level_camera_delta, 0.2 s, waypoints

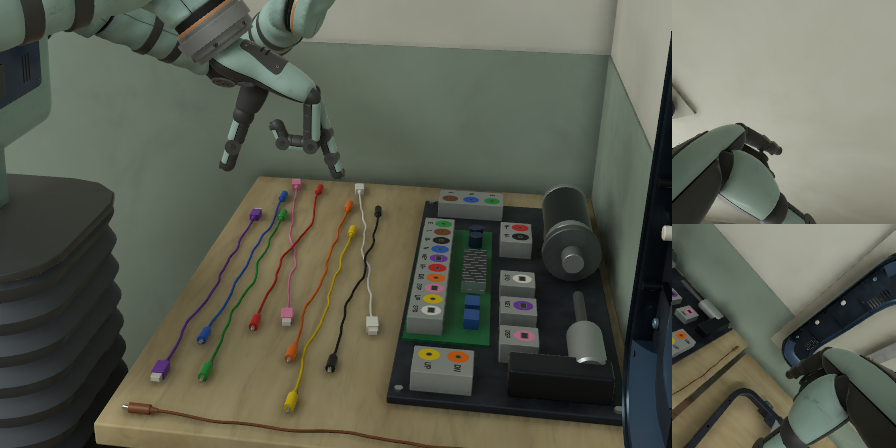R -44 286 784, -1 100 0, 99 1 -16, 60, tips 13 -11 103, 13 88 104, 5 37 62. L 83 88 1283, 28 -91 31, -76 -1 65, 60, tips 13 11 103, 13 -88 104, 5 -37 62. Base. Camera 1484, 0 40 92, 100 -1 0

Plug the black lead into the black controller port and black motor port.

R500500500500500500501t500500500i501501500m500500500 L469518435564488472501t500500500i501499500m500500500 B500500500
